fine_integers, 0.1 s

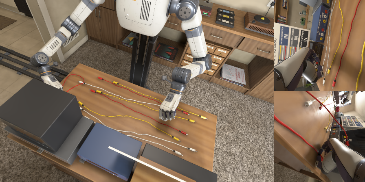R 579 -301 801, 56 0 -83, 0 100 -1, 1, tips 18 35 106, 18 57 108, 6 45 62, -10 43 55, -22 42 51. L 484 337 901, 26 46 -85, -87 50 0, 5, tips 18 -33 106, 18 -62 108, 6 -43 74, -10 -40 66, -21 -39 59. Camera 900 251 1572, -60 -15 -79, -36 93 10
57886,-30077,80059,-36,25502,-59,132,1783,3494,10632,1846,5706,10771,634,4547,6242,-1003,4344,5541,-2183,4172,5069,48397,33700,90138,-13172,22866,3771,507,1752,-3259,10610,1792,-6201,10808,583,-4331,7374,-980,-4006,6603,-2150,-3866,5929

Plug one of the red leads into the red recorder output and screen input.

57876,-30094,80024,-34,25501,-64,267,1783,3294,10632,1846,5906,10771,635,4556,6244,-1017,4374,5521,-2112,4083,5134,48387,33672,90147,-13172,22867,3772,517,1769,-3292,10671,1746,-6163,10753,572,-4355,7411,-985,-4007,6567,-2105,-3883,5903
